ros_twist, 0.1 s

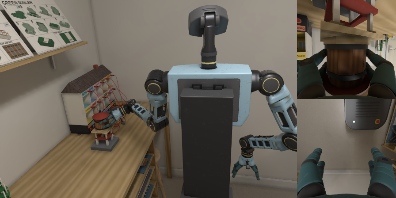R 265 -199 728, 0 0 -100, 0 100 0, 112, tips 19 -66 131, 19 66 131, -19 66 131, -19 -66 131. L 284 676 1013, -44 83 -34, -88 -47 0, 80, tips 19 48 131, 19 -49 132, -19 -50 131, -19 49 131. Base. Camera -945 -39 1681, 89 28 -36, 27 -96 -8

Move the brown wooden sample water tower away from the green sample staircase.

right_twist: {linear: {x: 0.000, y: 0.000, z: 0.000}, angular: {x: 0.00, y: 0.00, z: 0.00}}
right_gripper: {position: 0.112}
right_thumb: {thumb_x: 0.000, thumb_y: 0.000, thumb_z: 0.000}
right_index: {index_x: 0.000, index_y: 0.000, index_z: 0.000}
right_middle: {middle_x: 0.000, middle_y: 0.000, middle_z: 0.000}
right_ring: {ring_x: 0.000, ring_y: 0.000, ring_z: 0.000}
left_twist: {linear: {x: 0.072, y: 0.005, z: -0.001}, angular: {x: 0.04, y: -0.01, z: -0.08}}
left_gripper: {position: 0.066}
left_thumb: {thumb_x: 0.000, thumb_y: 0.000, thumb_z: 0.000}
left_index: {index_x: 0.000, index_y: 0.000, index_z: 0.000}
left_middle: {middle_x: 0.000, middle_y: 0.000, middle_z: 0.000}
left_ring: {ring_x: 0.000, ring_y: 0.000, ring_z: 0.000}
cmd_vel: {linear: {x: 0.000, y: 0.000}, angular: {z: 0.00}}
